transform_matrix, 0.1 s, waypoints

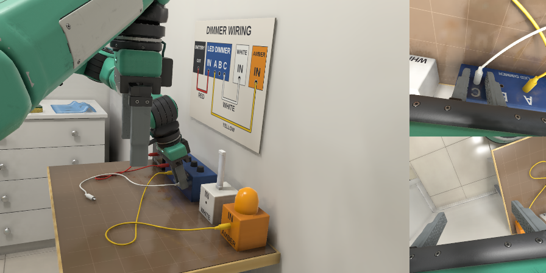R 450 -336 288, 0 0 -100, 0 100 0, 110. L 632 91 49, 33 4 -94, -14 99 -1, 26. Base. Camera 396 -806 424, 30 92 -25, 95 -29 8
right matrix: -1.000 0.000 -0.002 0.450 0.000 1.000 0.002 -0.336 0.002 0.002 -1.000 0.288; gripper: 0.110
left matrix: -0.932 -0.141 0.334 0.632 -0.136 0.990 0.040 0.091 -0.336 -0.008 -0.942 0.049; gripper: 0.026
base: 0.000 0.000 0.000

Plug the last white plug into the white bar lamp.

right matrix: -1.000 0.000 -0.001 0.449 0.000 1.000 0.001 -0.336 0.001 0.001 -1.000 0.288
left matrix: -0.932 -0.132 0.336 0.631 -0.125 0.991 0.043 0.090 -0.339 -0.002 -0.941 0.051
